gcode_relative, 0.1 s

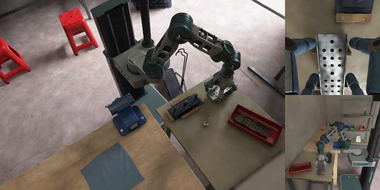R 508 243 923, 0 -1 -100, -65 76 0, 95, tips 0 -57 158, 58 0 158, 0 57 157, -57 0 157. Base. Camera 777 -375 1874, -47 24 -85, 58 81 -10

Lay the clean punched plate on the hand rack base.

G91 G1 X0.0 Y0.0 Z0.0 A0.0 B0.0 C0.0 S72.5
